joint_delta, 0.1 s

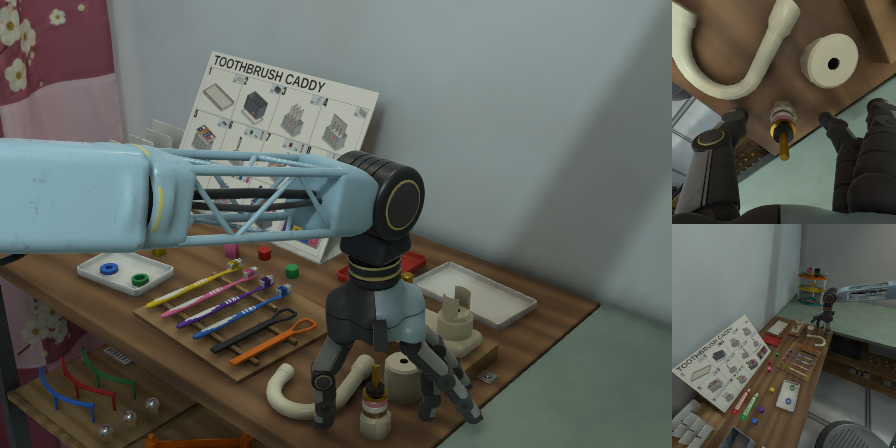R joints 68 80 73 93 99 -72 -138, 719 -318 41, 3 -1 -100, 94 -34 3, 101, tips 0 -63 184, 30 112 167, 0 61 185, -30 112 167. Torso joints 549. Camera 347 -1058 683, 36 83 -44, 92 -40 0

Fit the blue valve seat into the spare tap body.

R500500500500500500500551t500473493i500513490m500529493r500513490
